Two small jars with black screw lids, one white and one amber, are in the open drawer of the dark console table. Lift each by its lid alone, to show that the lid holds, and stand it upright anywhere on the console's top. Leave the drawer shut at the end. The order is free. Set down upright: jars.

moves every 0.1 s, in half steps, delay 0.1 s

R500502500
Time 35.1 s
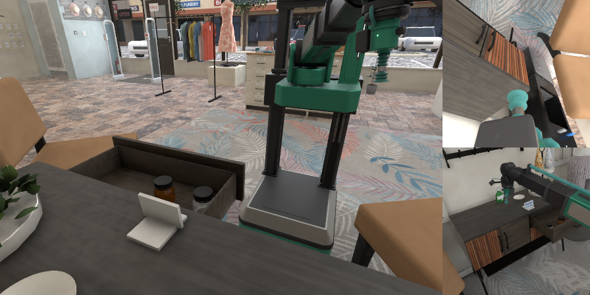C525 R565516355508598483587501550040e565476387

R486510507499494503500
R464524519499486510500
R443538530498476516500
R429548537499470520500
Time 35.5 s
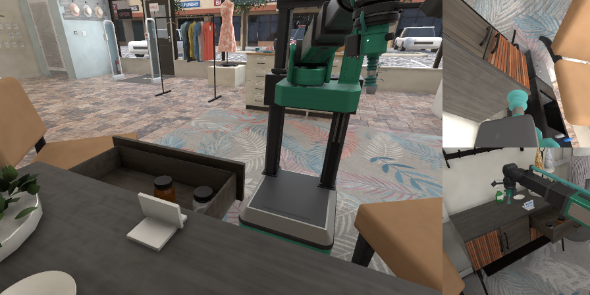C525 R560519358505598483583505555040e564478389

R424552540499468520500
R424554540499466520500
R424554540498466523500
R422558542498466523500
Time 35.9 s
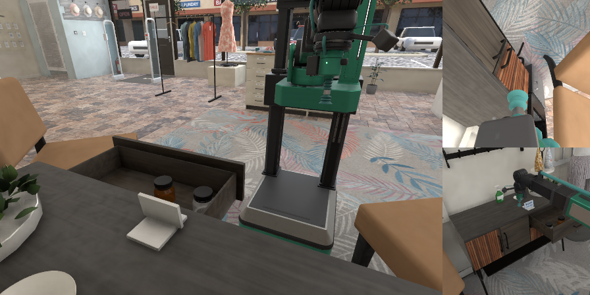C525 R544529366495598482566517573040e555487397

R425558539499468520500
R427558538500468522500
R424560538498466523500
R427562538498466523500
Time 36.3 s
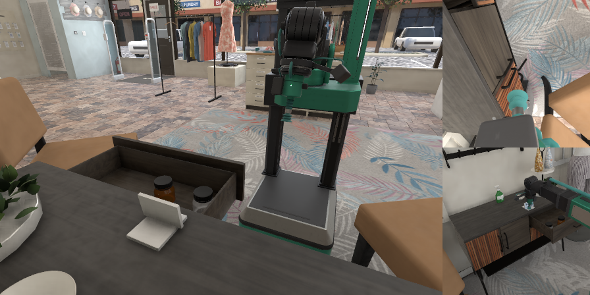C525 R528541374485596478543526586040e546498406

R427564538497466521500
R430564536497468521500
R429566537498466523500
R433566537500468522500
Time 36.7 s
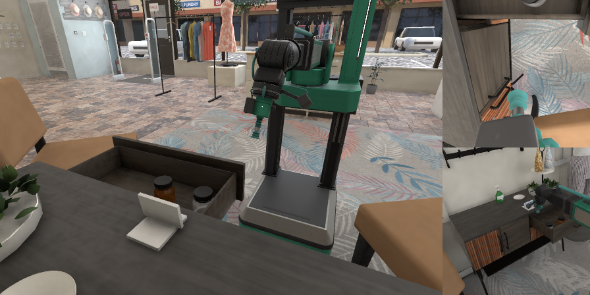C525 R513554382476593472516533593040e537510417

R433568537500468522500
R432568535498468523500
R430572536499470520500
R433572537498474516500
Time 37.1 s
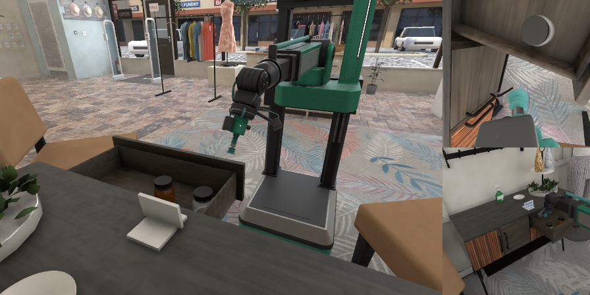C525 R499568390469588464489534593040e528523426

R442566531499484510500
R452554525
R471534514
R488516508
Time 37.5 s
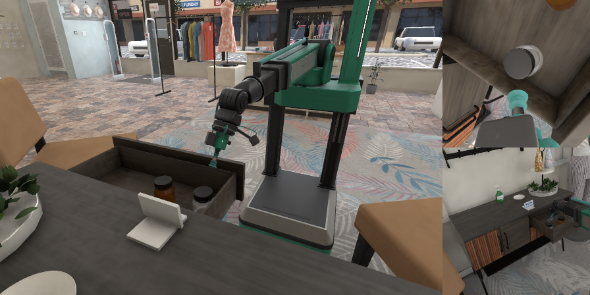C525 R487581396468586461478533592040e519535433

hold
hold
R498502497502500499500
R492508488511500491500
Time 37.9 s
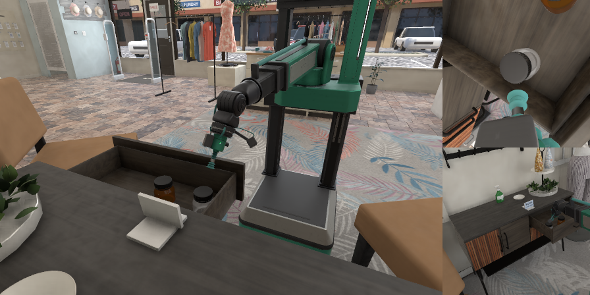C525 R486582396468586461478533592040e517537434

R486516478521500481500
R482522473528500477500
R481526474530500476500
R484530479530500476500
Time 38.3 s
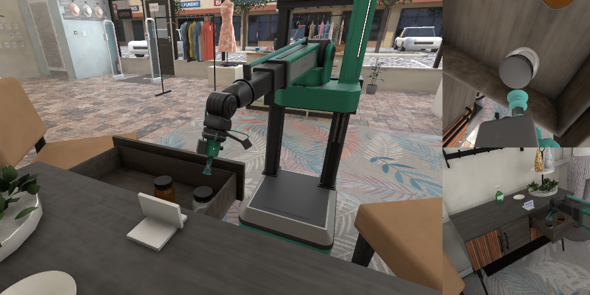C525 R484585392480595475481521596040e510536425

R488534482528500477460
R491536487528500477500
R493538490526500478500
R497536495517500486500
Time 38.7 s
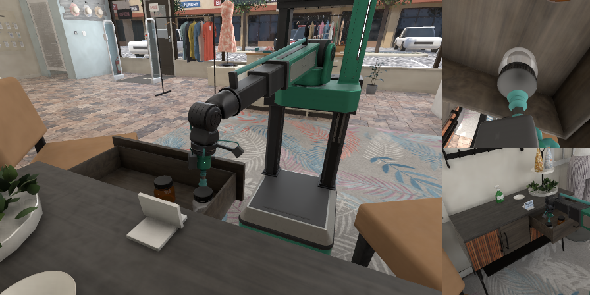C525 R481591389496600495484505599040e500540412

R499530498
R500518500
R500506500
hold
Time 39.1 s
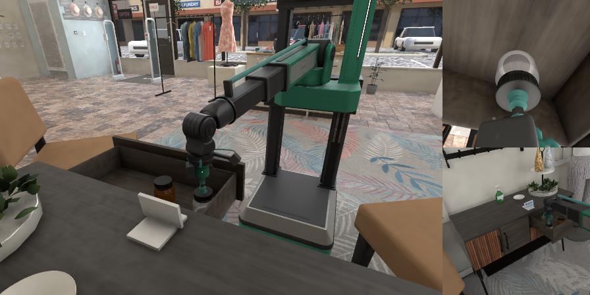C525 R481596388500600500484500599000e496544407

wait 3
R499504498
hold
hold
R500504500
hold
R500502500
R500486500
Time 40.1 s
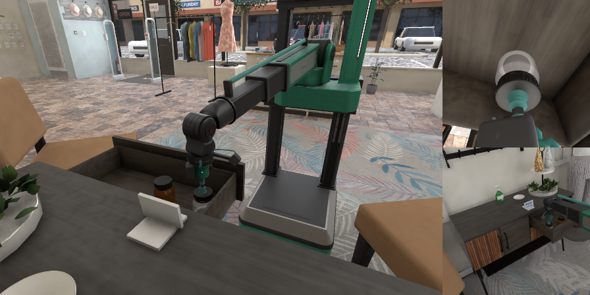C525 R481596388500600500484500599000e496544407

R500464500
R500434500
R500412500
R500400500
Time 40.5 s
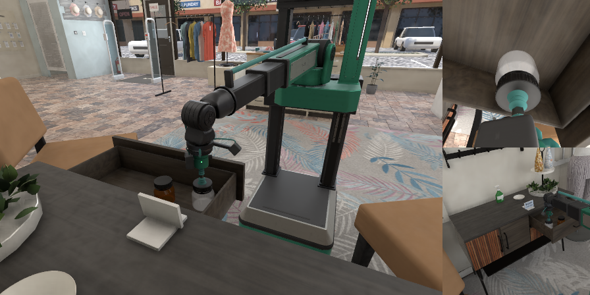C525 R481583388500600500484500599000e496533407

R496398498
R487398492
R472406483
R451420470
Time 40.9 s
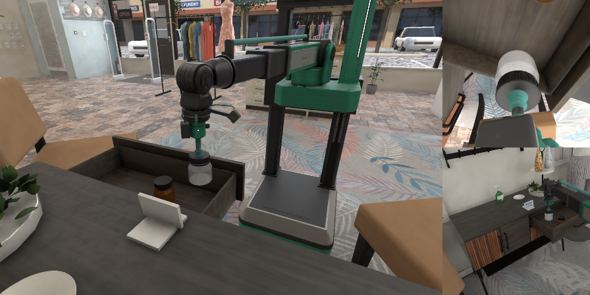C525 R479564387500600500484500599000e496519407

R435440459
R433464456
R441484462
R467498479
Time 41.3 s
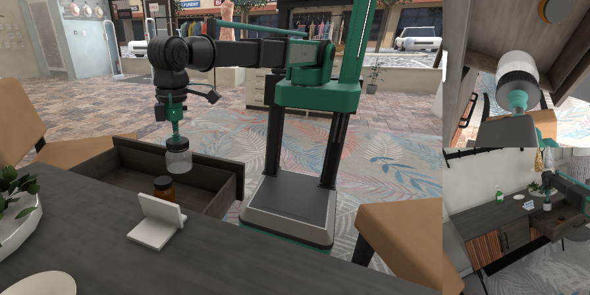C525 R465552378500600500484500599000e481507397

hold
R500502500
hold
hold
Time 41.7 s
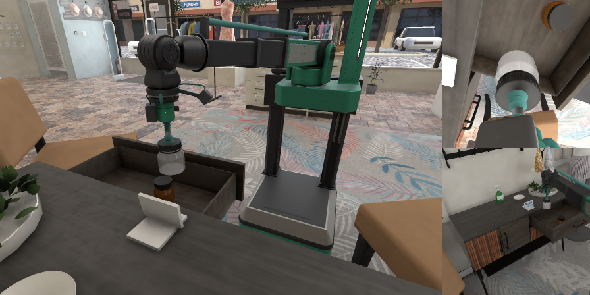C525 R464552377500600500484500599000e480507396

R483502482
R466502463
R448502443
R439502432
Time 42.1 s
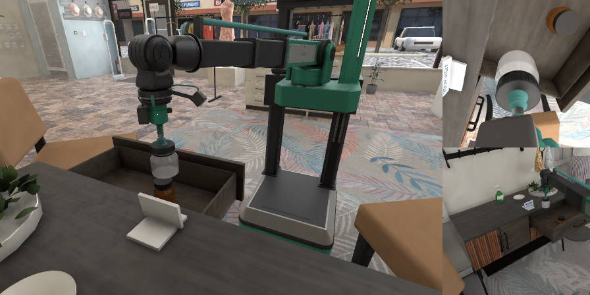C525 R459552372500600500484500599000e477507392

R433502427
R433504427
R434508429
R442518437
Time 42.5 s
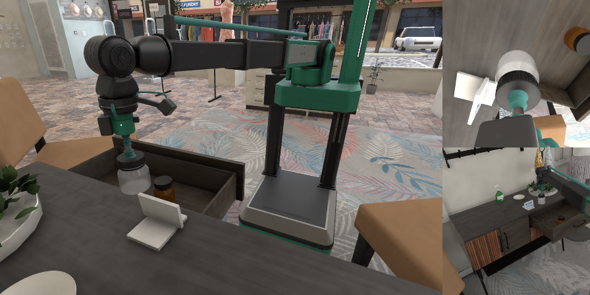C525 R445553357500600500484500599000e463507377

R459528455
R479534475
R495530492
R499522498
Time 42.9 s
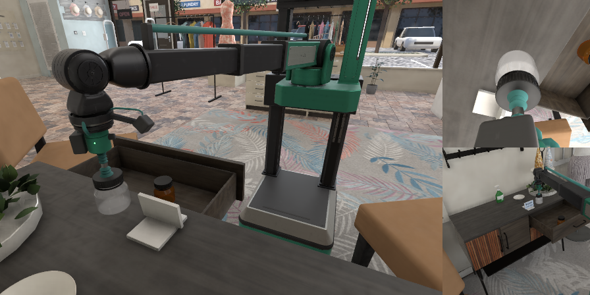C525 R438558349500600500484500599000e455511368

R500512500
hold
hold
R500506500500500500530
R500504500
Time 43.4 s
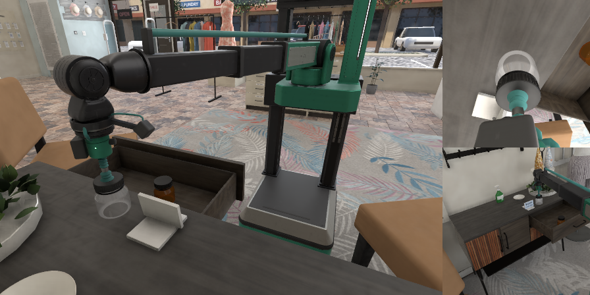C525 R438560348500600500484500599000e454513367

R500498500
R501490502
R502468506498500501500
R504454517494500506500
